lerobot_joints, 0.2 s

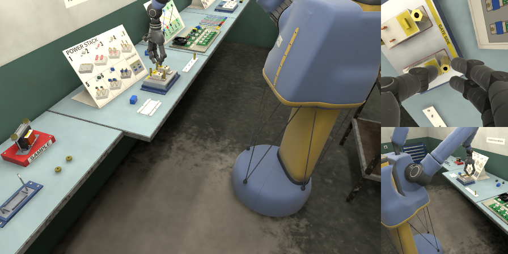R joints 133 25 -143 106 -50 29 -141, 768 -207 930, -1 0 -100, 56 -83 0, 17, tips 0 -21 176, 15 18 178, -15 19 178. Torso joints 562. Base. Camera 751 1184 1579, -10 -77 -63, -99 11 3
{"j1.pos": 133.3, "j2.pos": 25.1, "j3.pos": -143.1, "j4.pos": 106.0, "j5.pos": -50.2, "j6.pos": 29.2, "j7.pos": -141.4, "grip.pos": 11, "thumb_x.pos": 0.0, "thumb_y.pos": -20.7, "thumb_z.pos": 176.1, "index_x.pos": 15.2, "index_y.pos": 18.4, "index_z.pos": 178.5, "middle_x.pos": -15.2, "middle_y.pos": 18.6, "middle_z.pos": 177.9, "t1.pos": 561.9, "forward.pos": 0.0, "left.pos": 0.0, "turn_left.pos": 0.0}

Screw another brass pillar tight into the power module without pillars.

{"j1.pos": 132.2, "j2.pos": 26.2, "j3.pos": -141.1, "j4.pos": 105.7, "j5.pos": -52.4, "j6.pos": 28.6, "j7.pos": -140.1, "grip.pos": 5, "thumb_x.pos": 0.0, "thumb_y.pos": -16.8, "thumb_z.pos": 176.1, "index_x.pos": 15.2, "index_y.pos": 12.6, "index_z.pos": 177.5, "middle_x.pos": -15.2, "middle_y.pos": 13.7, "middle_z.pos": 177.9, "t1.pos": 562.0, "forward.pos": 0.1, "left.pos": -0.2, "turn_left.pos": 0.0}
